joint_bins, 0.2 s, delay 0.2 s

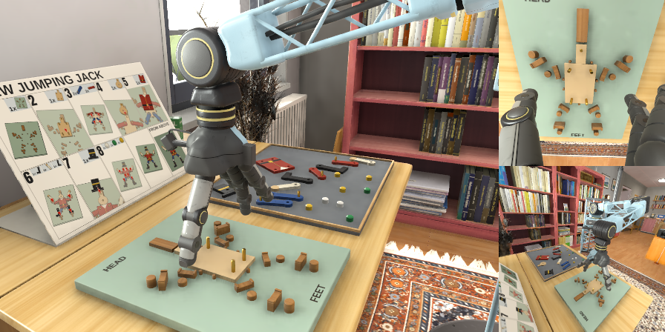R joints -39 83 -72 86 81 73 89, 819 -4 92, 1 0 -100, -69 -72 0, 152, tips 0 -92 176, 30 125 157, 0 90 178, -30 123 158. Torso joints 659. Base. Camera 931 579 421, -25 -90 -35, -96 28 -1

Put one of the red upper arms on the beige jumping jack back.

128 126 129 140 129 125 126 219 128 134 128 128 128 128 128 122 128 128 128 128 128 128 128 128
